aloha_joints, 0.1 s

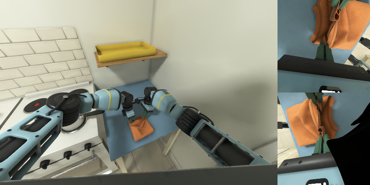R joints 68 1 -56 36 66 -91 -83, 521 -66 851, -27 21 -94, 91 36 -18, 4. L joints 87 5 -113 57 106 -66 -21, 487 36 848, -17 -9 -98, -92 -35 19, 4. Torso joints 517. Base. Head -3 40. Camera 97 -4 1451, 76 -4 -65, -5 -100 0
[1.518, 0.096, -1.978, 0.994, 1.854, -1.157, -0.372, 0.03, 1.178, 0.022, -0.984, 0.628, 1.144, -1.586, -1.442, 0.04, 0.517, 0.000, 0.000, 0.000, -0.050, 0.702]

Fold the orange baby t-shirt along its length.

[1.515, 0.094, -1.977, 0.987, 1.857, -1.161, -0.376, 0.00, 1.173, 0.027, -0.984, 0.639, 1.144, -1.587, -1.437, 0.06, 0.517, 0.000, 0.000, 0.000, -0.050, 0.702]
